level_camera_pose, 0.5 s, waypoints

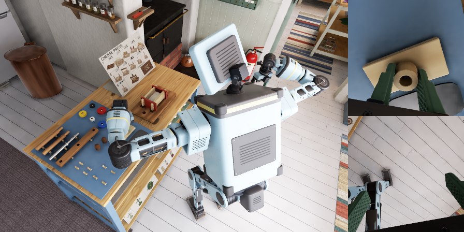R 603 954 1092, 0 100 1, 92 -1 38, 110. L -246 1054 780, -1 100 -1, 91 1 42, 31. Base. Camera 1892, 3 76 65, 100 -4 0
R651738523500600501592499538110 L438763445499600499591501542031 B500500500

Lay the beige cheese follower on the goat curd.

L441746448499600499591501542021
